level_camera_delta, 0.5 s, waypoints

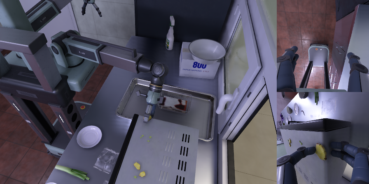R 26 730 471, -24 77 -59, 21 64 74, 34, tips 0 -26 128, 12 25 130, -12 26 130. L -384 676 1453, 0 100 0, 96 0 -28, 126, tips 0 75 145, 12 -74 147, -12 -74 147. Camera 1776, -1 74 67, 100 2 0

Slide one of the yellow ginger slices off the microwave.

R501497503500500500494t500503500i500496500m500496500 L500500500
